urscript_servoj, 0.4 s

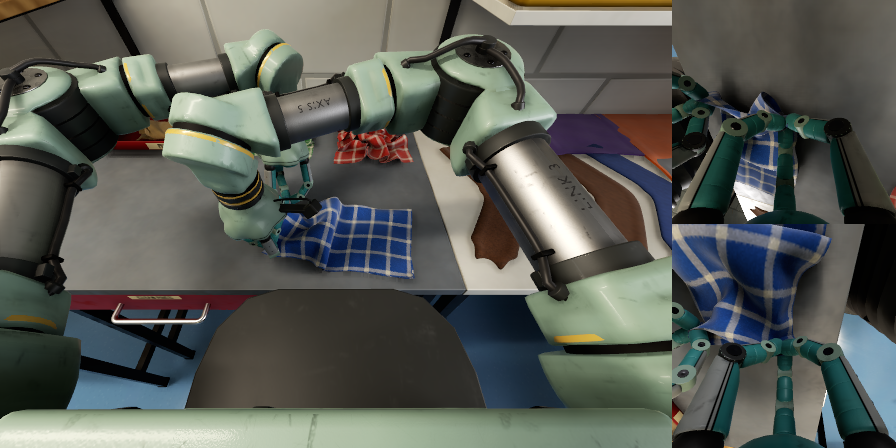R joints 102 -6 -90 105 -121 108 109, 359 122 825, 14 -1 -99, -84 53 -12, 0, tips 0 -8 143, 4 0 141, -5 4 143. L joints 98 24 -93 90 -110 120 55, 468 100 824, -25 1 -97, 85 49 -22, 1, tips 0 11 144, 7 -2 141, -8 -2 142. Torso joints 177. Base. Head 0 52. Camera 101 1 1206, 62 0 -79, 0 -100 0
servoj([1.7756, -0.1120, -1.5720, 1.8293, -2.1168, 1.8907, 1.8952]) # right
rq_move(255) # right
set_thumb([0.000, -0.008, 0.143]) # right
set_index([0.004, 0.000, 0.141]) # right
set_middle([-0.005, 0.004, 0.143]) # right
servoj([1.7110, 0.4186, -1.6210, 1.5730, -1.9265, 2.0883, 0.9616]) # left
rq_move(252) # left
set_thumb([0.000, 0.011, 0.144]) # left
set_index([0.007, -0.002, 0.141]) # left
set_middle([-0.008, -0.002, 0.142]) # left
set_torso([0.177])
set_base([0.000, 0.000, 0.0000])
set_head([-0.0015, 0.8990])

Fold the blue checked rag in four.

servoj([1.7763, -0.1197, -1.5722, 1.8195, -2.1163, 1.8899, 1.8929]) # right
set_thumb([0.000, -0.011, 0.144]) # right
set_index([0.008, 0.005, 0.143]) # right
set_middle([-0.007, 0.004, 0.142]) # right
servoj([1.7128, 0.4249, -1.6222, 1.5758, -1.9261, 2.0891, 0.9580]) # left
rq_move(255) # left
set_thumb([0.000, 0.013, 0.143]) # left
set_index([0.009, -0.005, 0.142]) # left
set_middle([-0.009, -0.005, 0.142]) # left
set_base([0.000, 0.000, -0.0003])
